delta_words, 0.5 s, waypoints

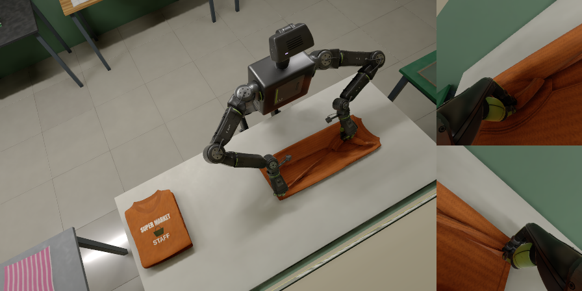R 172 1450 444, -1 100 1, 46 1 -89, 0, tips 15 39 125, 22 50 126, 4 49 125, -12 47 121, -28 49 109. L 556 1443 743, -1 100 0, -60 0 80, 0, tips 15 -40 125, 23 -53 126, 4 -51 125, -13 -47 122, -28 -49 109. Base. Camera 1479, -10 89 45, 99 12 0

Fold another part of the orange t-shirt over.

R right 5 up 2 near 11t504532484i496480490m500491495r500500500l500501500 L right 3 near 7 tipaway 0t503465483i496521491m501509496r500500500l500499500 B500500500
